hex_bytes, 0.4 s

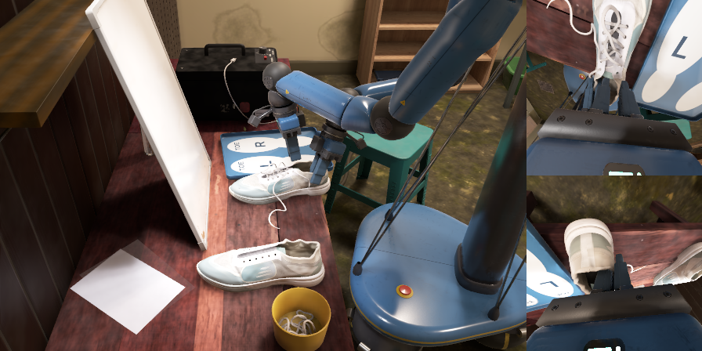R 149 767 1018, -34 89 -30, 34 -19 -92, 9. L 93 714 1058, 23 96 -13, -15 16 98, 19. Base. Camera 825, 1 60 80, 100 -1 0

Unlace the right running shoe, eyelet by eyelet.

800800800800800800FFF8C38388C49F465B7F8E3F800800800
